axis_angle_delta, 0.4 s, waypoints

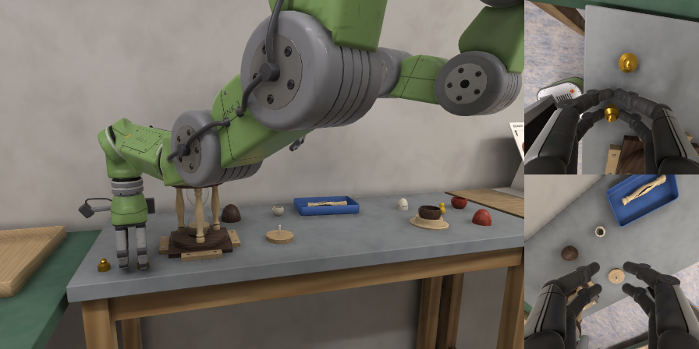R 592 -174 227, 0 1 -100, -82 -58 0, 32, tips 19 -24 146, 18 24 146, -18 24 146, -18 -23 146. L 568 260 15, 0 0 -100, 95 -30 0, 0, tips 19 10 143, 18 -5 142, -18 -17 146, -18 17 146. Base. Camera -131 440 334, 79 -58 -20, -60 -80 -1

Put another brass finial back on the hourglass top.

right position: 0.0 0.0 0.0; gripper: 3.2; thumb: 0.0 -0.1 0.0; index: 0.0 0.0 0.0; middle: 0.0 -0.1 0.0; ring: 0.0 0.0 0.0
left position: -0.7 0.0 8.6; rotation: -0.01 0.00 1.00 25.1; thumb: 0.0 -0.1 0.0; index: 0.0 0.1 -0.1; middle: 0.0 1.4 -0.5; ring: 0.0 -1.3 -0.5
base: 0.0 0.0 0.0
